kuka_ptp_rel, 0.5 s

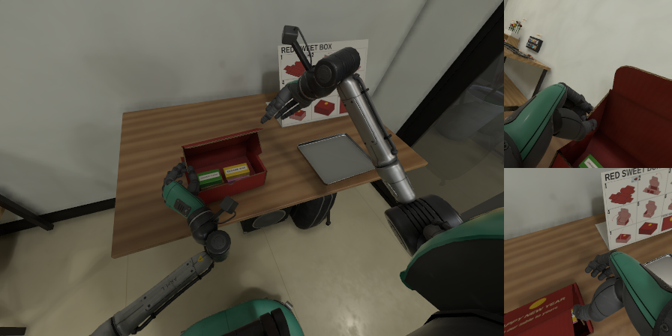R joints 34 37 -7 112 39 -89 73, 569 -241 916, 17 58 -80, 78 -57 -25, 62, tips 15 8 125, 21 85 126, 4 85 126, -13 85 122, -27 85 110. L joints 28 14 -69 95 -72 -86 153, 515 4 824, 94 -24 -23, -32 -85 -42, 0, tips 16 -39 124, 21 -57 126, 4 -50 125, -13 -56 121, -28 -50 110. Torso joints 203. Base. Head -20 41. Camera 153 -28 1245, 58 -25 -77, -33 -94 6

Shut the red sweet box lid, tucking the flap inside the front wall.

R: PTP_REL {A1 20.16, A2 -5.25, A3 -7.81, A4 -20.52, A5 11.15, A6 -11.29, A7 -13.45}
R: GRIP(62.5)
R: SET_little({little_x 0.5, little_y 1.4, little_z 0.0})
